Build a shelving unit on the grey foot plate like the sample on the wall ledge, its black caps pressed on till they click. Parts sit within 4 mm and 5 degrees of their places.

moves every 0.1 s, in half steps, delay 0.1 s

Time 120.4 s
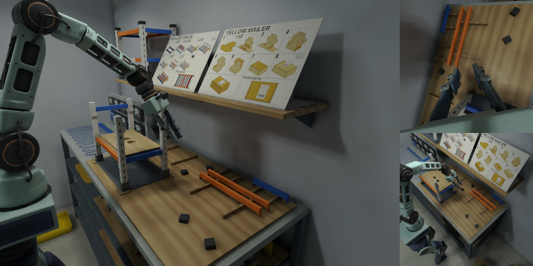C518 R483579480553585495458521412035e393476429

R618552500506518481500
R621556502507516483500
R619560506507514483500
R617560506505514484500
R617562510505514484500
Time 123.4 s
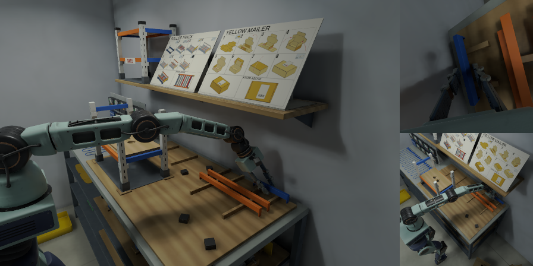C518 R574628471557582501431548446035e456552434

hold
hold
hold
hold
hold
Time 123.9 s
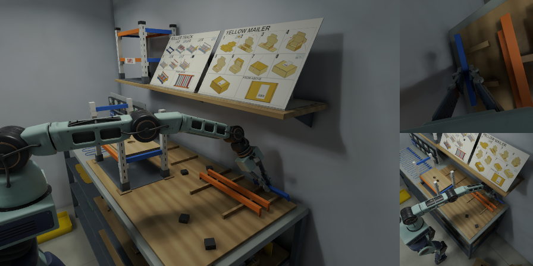C518 R574628471557582501431548446013e456552434

hold
hold
R482484502500502498500
R462466501500506498500
R438452501500512496500
R420456499500516496500
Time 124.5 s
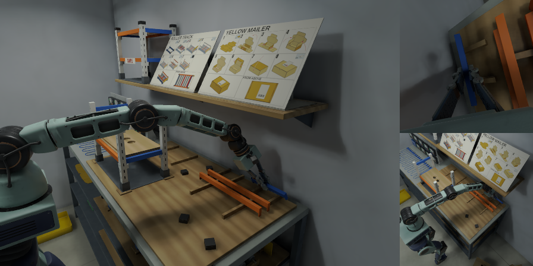C518 R568624471558581500430550448013e451533437

R407458496500518496500
R393452495499522494500e405400560
R383446494500524496500e395412561
R381446496500524500500
R381446496498526504500
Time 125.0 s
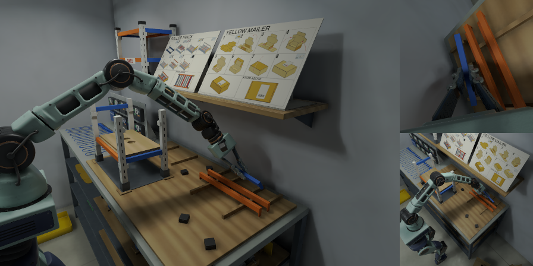C518 R540610470562578490425555462013e426506450

R383448496499528506500
R383448498499530510500
R385444498499532512500
R392440501499534514500
R396438507499538516500
